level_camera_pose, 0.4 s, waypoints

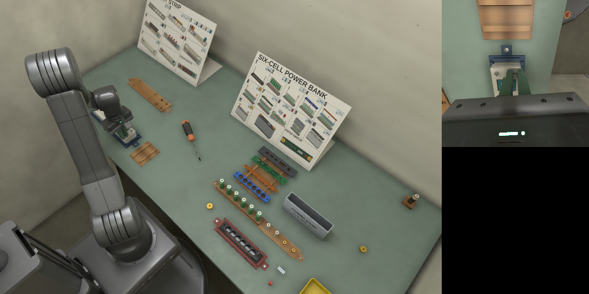R -386 1068 752, 0 100 0, -64 0 -77, 8. Base. Camera 1944, 1 84 54, 100 -1 0
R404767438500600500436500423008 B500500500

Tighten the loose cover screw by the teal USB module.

R403768438500600500416500446000 B500499500
